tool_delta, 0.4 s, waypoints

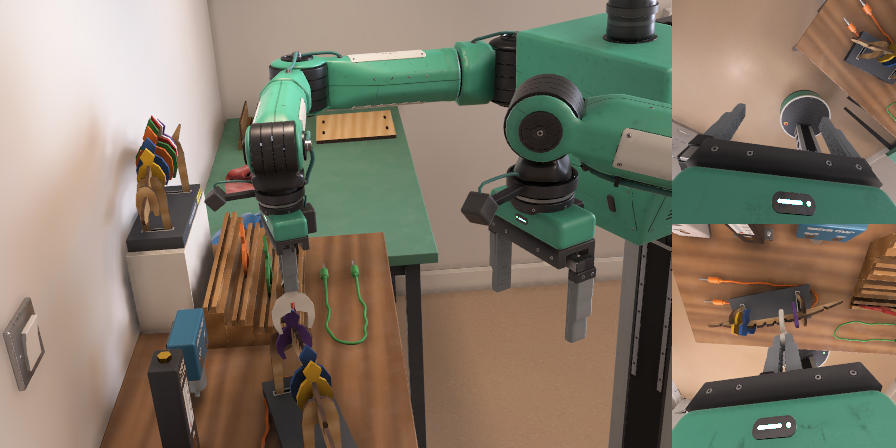R -112 602 1085, 0 100 0, -27 0 96, 5. L 180 478 779, -1 100 1, -47 -1 89, 110. Camera 852, -3 43 90, 100 7 0

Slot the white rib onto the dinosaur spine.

R500500512500500500495 L500500500
